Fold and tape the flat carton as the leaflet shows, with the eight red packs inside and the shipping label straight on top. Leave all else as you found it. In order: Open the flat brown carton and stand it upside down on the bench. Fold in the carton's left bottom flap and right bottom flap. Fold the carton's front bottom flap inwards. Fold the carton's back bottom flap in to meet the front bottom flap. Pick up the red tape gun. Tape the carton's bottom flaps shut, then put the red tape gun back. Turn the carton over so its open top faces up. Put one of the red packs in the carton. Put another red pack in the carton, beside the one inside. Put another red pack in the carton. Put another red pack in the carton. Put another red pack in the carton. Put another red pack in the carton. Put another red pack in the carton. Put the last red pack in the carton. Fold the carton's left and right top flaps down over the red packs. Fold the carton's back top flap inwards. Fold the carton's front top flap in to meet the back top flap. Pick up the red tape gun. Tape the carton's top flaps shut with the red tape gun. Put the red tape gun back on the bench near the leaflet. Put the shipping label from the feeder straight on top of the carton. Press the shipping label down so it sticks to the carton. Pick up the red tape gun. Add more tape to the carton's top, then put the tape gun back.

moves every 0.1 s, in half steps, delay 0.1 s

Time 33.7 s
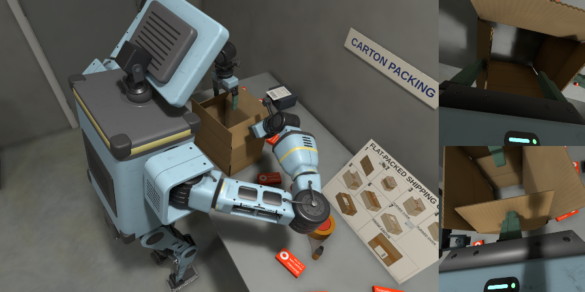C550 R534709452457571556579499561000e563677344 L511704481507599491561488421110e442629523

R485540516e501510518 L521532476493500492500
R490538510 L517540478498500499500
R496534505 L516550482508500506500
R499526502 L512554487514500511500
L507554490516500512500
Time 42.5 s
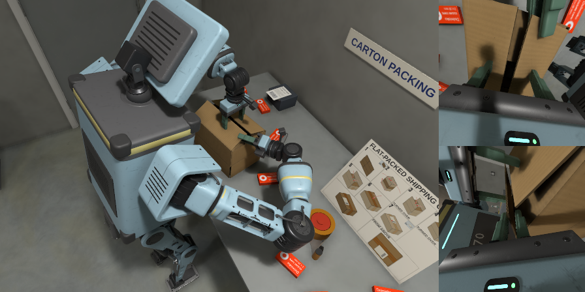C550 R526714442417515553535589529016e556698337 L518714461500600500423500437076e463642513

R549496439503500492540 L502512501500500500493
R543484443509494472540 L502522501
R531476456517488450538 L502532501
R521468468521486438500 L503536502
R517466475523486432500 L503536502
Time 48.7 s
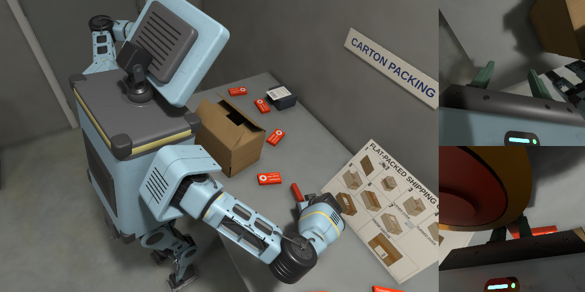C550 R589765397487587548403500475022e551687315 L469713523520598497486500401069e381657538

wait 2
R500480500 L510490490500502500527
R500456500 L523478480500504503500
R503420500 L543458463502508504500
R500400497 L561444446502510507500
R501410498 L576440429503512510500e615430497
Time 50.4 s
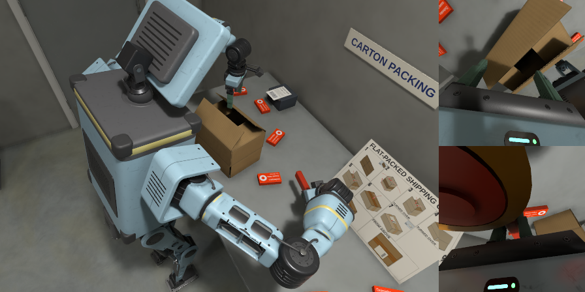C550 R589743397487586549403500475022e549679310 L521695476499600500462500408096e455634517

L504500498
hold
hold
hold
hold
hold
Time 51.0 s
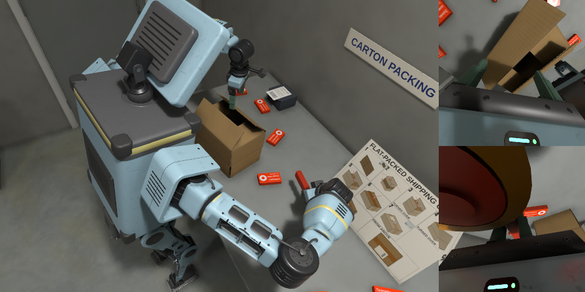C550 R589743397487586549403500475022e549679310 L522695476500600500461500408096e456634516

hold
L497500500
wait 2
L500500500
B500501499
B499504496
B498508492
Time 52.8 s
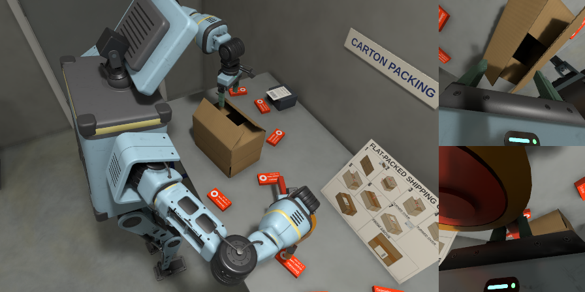C550 R565743389496587550400500492022e513679311 L513695479500600500446500416096e455634529

B491538462
B491539462
B491538464
B492537464
B492536465
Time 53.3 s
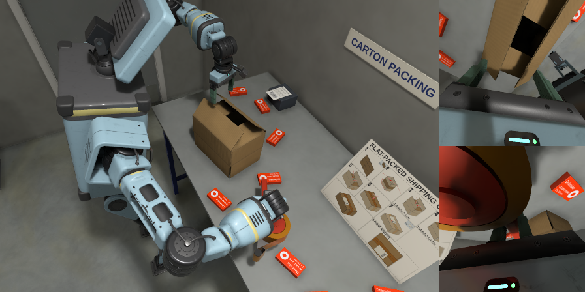C550 R545743386503587550400500506022e483679316 L506695482500600500434500425096e457634540

B492534467
B493531470
R501498498 B493528472
B494524476
B495520480
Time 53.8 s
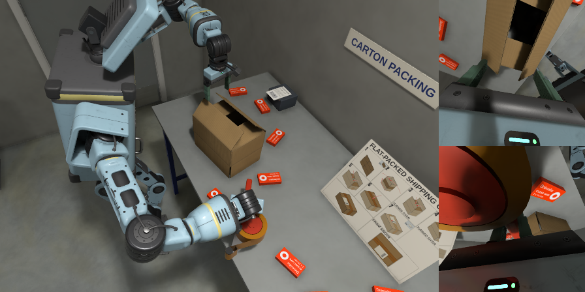C550 R529743385509587549402500518022e458679323 L501695486500600500426500433096e459634549

B496517483
B497513487
B498509491
B499505496
hold
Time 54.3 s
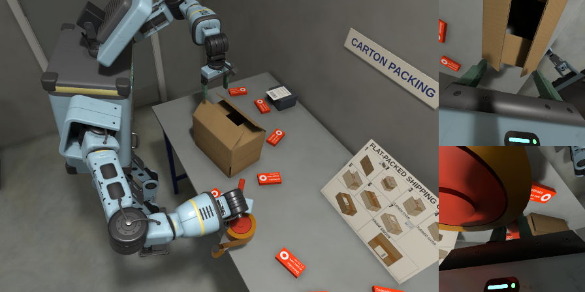C550 R522743386512587548403500523022e447679328 L500695487500600500423500437096e461634554

hold
hold
hold
hold
R505484497491492494500
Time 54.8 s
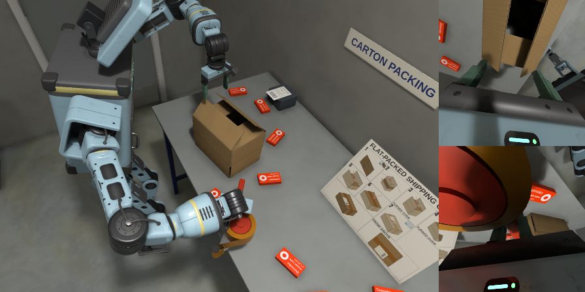C550 R522743386511587549403500523022e447679328 L500695487500600500423500437096e461634554

R513470492483484489500
R527444486471468479500
R540422480458456469500
R548402477449446461500
R550396476446442459500
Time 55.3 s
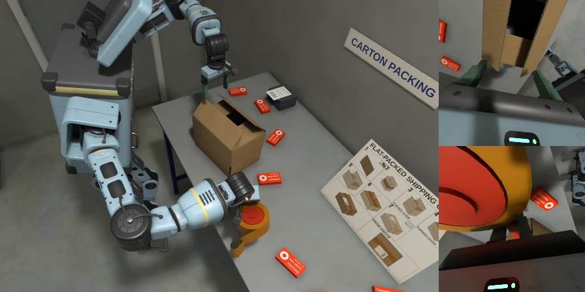C550 R529730382518594531402521494022e450677329 L500695487500600500423500437096e461634554

R555392474444442459500
R554392476444442459500
R554392480444442461500e518470511
R553394486442444460500
R550394492439444462500
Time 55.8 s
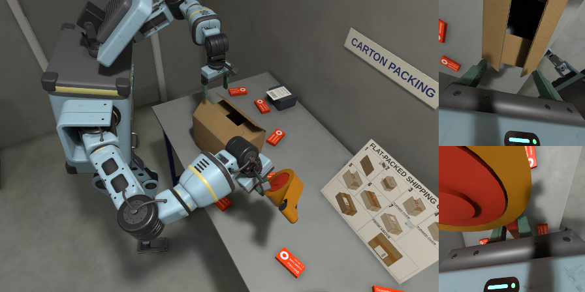C550 R544701376545589500435532431022e456671333 L500695487500600500423500437096e461634554

R547400497437446464500
R544402501435448465500
R541406509432450467500
R538408514430452469500e509480508
R535412520428456468500e505480505
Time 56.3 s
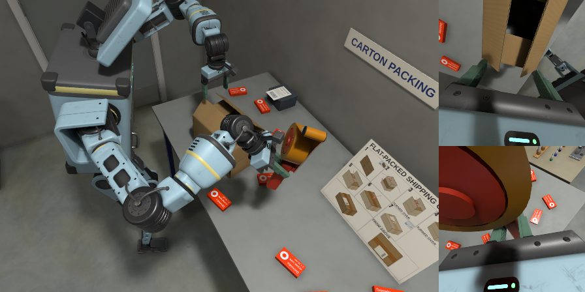C550 R556675377575563483484491402022e460665336 L500695487500600500423500437096e461634554

R532414525428460468500
R527418531426462468500
R525424536424464470500
R520432540424466470500
R515438543424470470500e500492500
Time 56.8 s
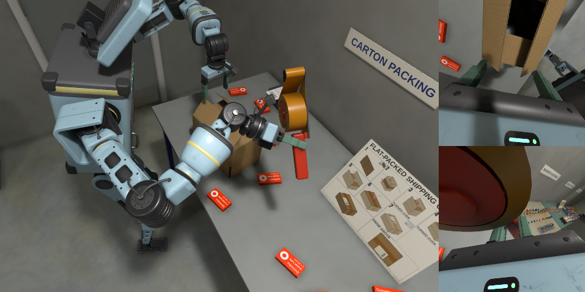C550 R564654385595525483506429430022e462662338 L500695487500600500423500437096e461634554

R509448546422474467500e498494500
R502458551423478465500e500502500
R495468554423482463500e500506500
R489488559423486463500e502512500
R482492562423488459500e502512500
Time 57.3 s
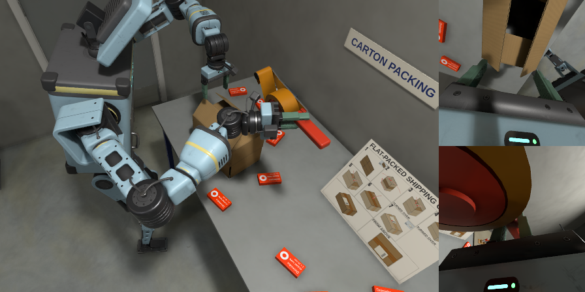C550 R565643398599486501487401497022e463661338 L500695487500600500423500437096e461634554

R475506565424492457500e506516503
R469516568424496453500e509520506
R464522571427498452500e511520508
R460530575427500450500e513520510
R455534576427500448500e512516512
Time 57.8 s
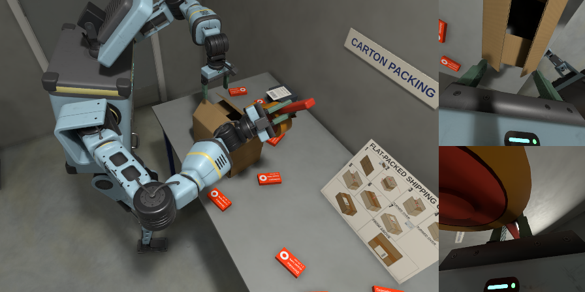C550 R558647417586457527449436558022e464666339 L500695487500600500423500437096e461634554

R455538578427500448500e512512512
R458536572431500452500e512506512
R464538563438500458500e511502510
R472526548455500466500e509498508
R483514530473500479500e507496507
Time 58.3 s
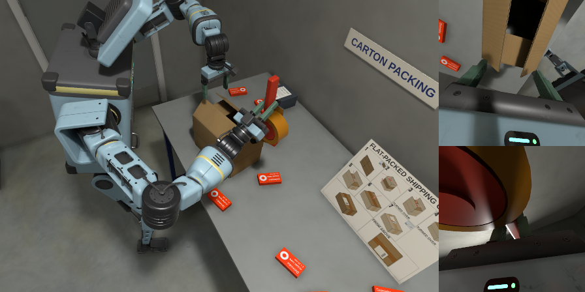C550 R547658435565450558437507577022e467669341 L500695487500600500423500437096e461634554

R492506515485500492500
hold
hold
R500498498502500498500
hold
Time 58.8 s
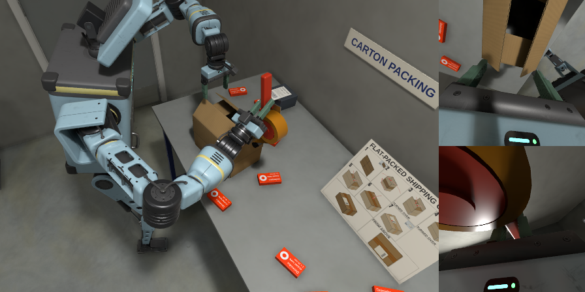C550 R545660438561451562437518576022e468668342 L500695487500600500423500437096e461634554

hold
hold
hold
L500518498
R500500502 L503540494
R502514500500500500500 L503562492
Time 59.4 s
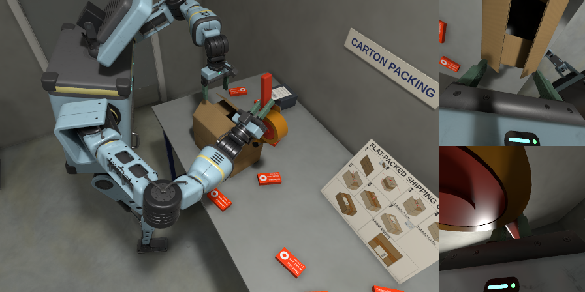C550 R545659438561451562437517576022e468668342 L500698487500600500423500437096e461635554

R506534499502500502500 L503572492
R509566497503500507500 L503564494e511524494
R511592498502502511500 L503550496
R508590499502502511500 L500546500
R503574505503502509500e512526514 L498548502
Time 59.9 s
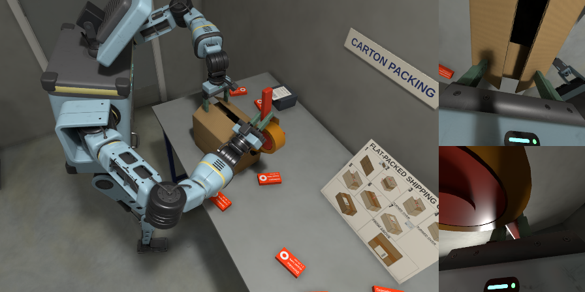C550 R547676437565454560437512577022e469673344 L501713485500600500423500437096e464641552

R494542515e512514514 L500546502
R484520524500500502500 L500540502
R482504523 L500528502
R485500520
R492496513
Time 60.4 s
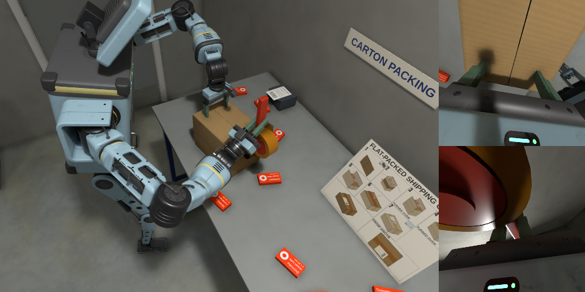C550 R544684441567455559437509577022e472678347 L501720485500600500423500437095e466646552

L498514502
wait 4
R502496500
hold
hold
hold
R497498506
R494498511
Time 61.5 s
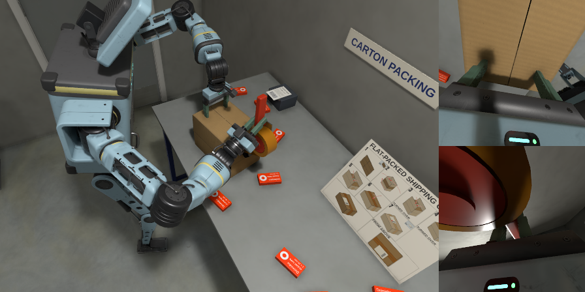C550 R543684443567455560437510577022e472678348 L501720485500600500423500437095e466646552

R494498509
R497498506
hold
hold
R497484504
R497470506
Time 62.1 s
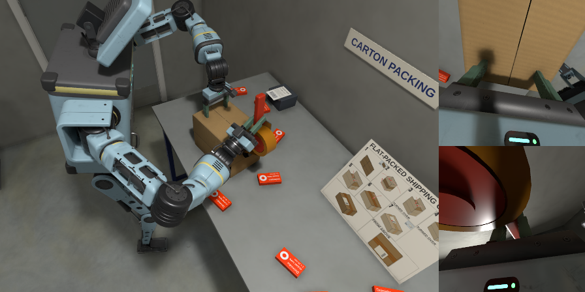C550 R542683443566455560438511577022e472678347 L501720485500600500423500437095e466646552

R497460508
R497456508504498501500
R497452508502498500500e499478496
R492452511500500500500e500476498
R487462518495500495500e502480500
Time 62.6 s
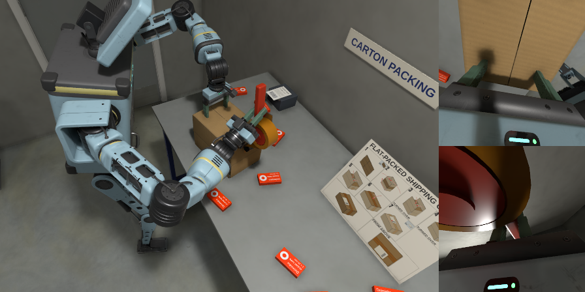C550 R542673444565455561437513577022e471674346 L501720485500600500423500437095e466646552

R482472525491498492500
R479480529487500490500
R477486529486500488500
R477494529486500488500
R479502529486500488500
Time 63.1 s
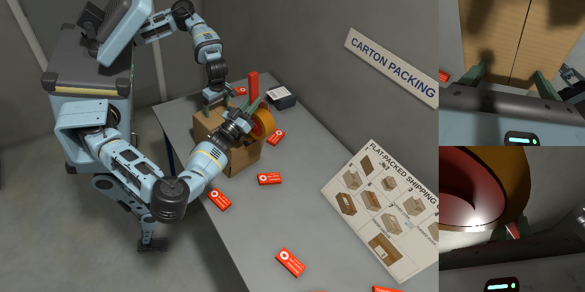C550 R536668451561457566440528574022e472670347 L501720485500600500423500437095e466646552

R477506531486498488500
R477508531486498488500
R479510531487500490500e512494514
R479510531491500492500e514494516
R479508529493498495500
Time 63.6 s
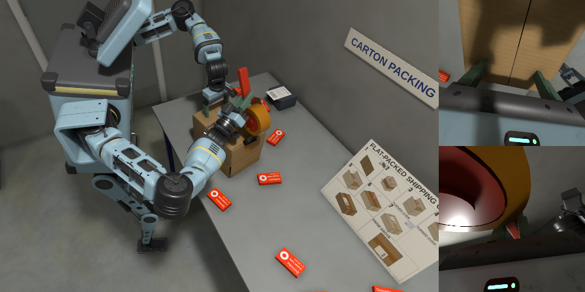C550 R530670459556459572444545569022e475669350 L501720485500600500423500437095e466646552

R482508523496498499500
R489508517 L500500502
L502486502500506500500
R500506502 L511472508496532501500
L522468516489562502474
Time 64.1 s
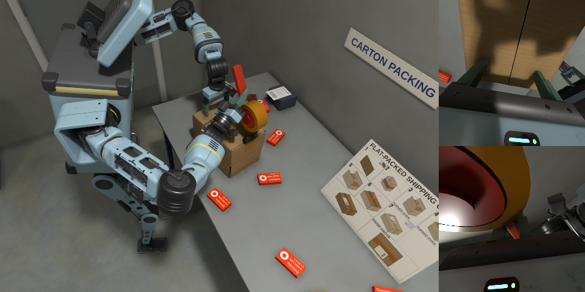C550 R527670462555460574446550567022e476669351 L502717486500600499417499445096e466645553

L529482519488584502500e501552531
L533494522486594502500e507590530
L533500523486596502500e507588517
R500508502503500505500 L530502525488594502500
L529500521488592502500
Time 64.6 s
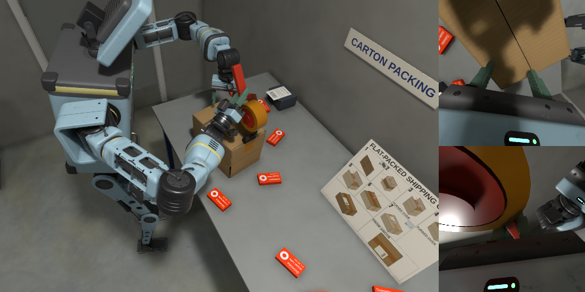C550 R527670462555460574445550567022e476669351 L509714491493599490402495517070e466660559

R500508500 L527504519488586502500
L520512513490564500500
L511526510494536499500
L505532505498516500500
L502530502
